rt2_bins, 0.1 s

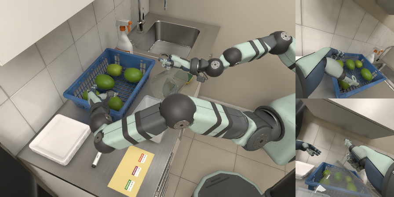R 408 381 304, 18 79 -59, 70 32 64, 0, tips 54 80 67, 19 36 51, 4 37 47, -10 37 45. L 435 602 261, 66 -67 -34, -71 -71 2, 81, tips 12 11 103, 18 -88 105, 3 -90 105, -11 -91 102. Camera -156 652 842, 62 -24 -74, -37 -93 -1

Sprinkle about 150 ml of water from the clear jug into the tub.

0 128 128 128 128 128 128 255 128 128 128 128 128 128 128 128 128 128 128 128 128 128 128 128 128 128 0 128 132 124 128 124 125 128 123 125 128 123 124
